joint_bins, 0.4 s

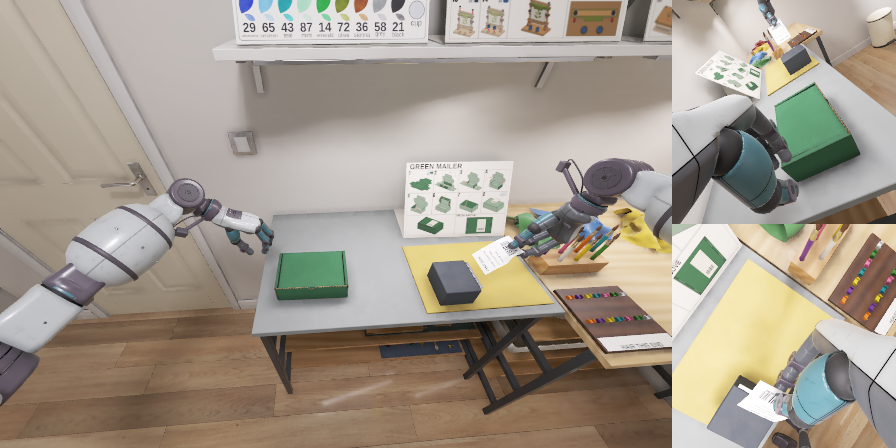R joints 57 81 -50 93 94 -81 98, 577 -552 1011, 1 75 -67, 1 -67 -75, 0, tips 21 48 152, 30 64 154, 6 64 154. L joints 58 45 -46 87 98 -73 -62, 690 207 938, 1 -14 -99, -7 99 -14, 25, tips 22 -35 153, 30 -81 155, 6 -81 155. Torso joints 540. Base. Camera 149 -6 1524, 74 -6 -67, -8 -100 0

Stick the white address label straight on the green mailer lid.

135 113 129 125 120 111 89 0 128 128 128 128 128 128 128 128 128 128 128 128 128 128 128 128 53 128 128 128 128 128 128 128 128 128 128 128 128 128
